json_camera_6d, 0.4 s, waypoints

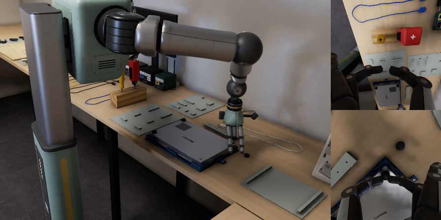R 269 126 1411, -2 91 41, 4 42 -91, 8, tips 0 -15 129, 23 99 132, 0 11 131, -23 103 129. L -181 -248 1700, -2 91 42, 86 -20 47, 12, tips 0 16 129, 23 -103 129, 0 -14 130, -23 -103 129. Base. Camera 1532, 2 -91 -42
{"right": {"position": [0.269, 0.126, 1.411], "rotation": [0.999, 0.000, 0.042, 0.039, 0.415, -0.909], "gripper": 0.008, "thumb": [0.000, -0.015, 0.129], "index": [0.023, 0.099, 0.132], "middle": [0.000, 0.011, 0.131], "ring": [-0.023, 0.103, 0.129]}, "left": {"position": [-0.181, -0.248, 1.700], "rotation": [-0.505, -0.377, 0.777, 0.863, -0.198, 0.465], "gripper": 0.012, "thumb": [0.000, 0.016, 0.129], "index": [0.023, -0.103, 0.129], "middle": [0.000, -0.014, 0.130], "ring": [-0.023, -0.103, 0.129]}, "base": [0.000, 0.000, 0.000]}

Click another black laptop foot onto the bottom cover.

{"right": {"position": [0.268, 0.131, 1.413], "rotation": [0.999, -0.001, 0.042, 0.039, 0.415, -0.909], "gripper": 0.000, "thumb": [0.000, -0.008, 0.129], "index": [0.023, 0.103, 0.130], "middle": [0.000, 0.005, 0.131], "ring": [-0.023, 0.103, 0.129]}, "left": {"position": [-0.181, -0.248, 1.700], "rotation": [-0.505, -0.377, 0.776, 0.863, -0.198, 0.465], "gripper": 0.013, "thumb": [0.000, 0.016, 0.129], "index": [0.023, -0.103, 0.129], "middle": [0.000, -0.014, 0.130], "ring": [-0.023, -0.103, 0.129]}, "base": [0.000, 0.000, 0.000]}
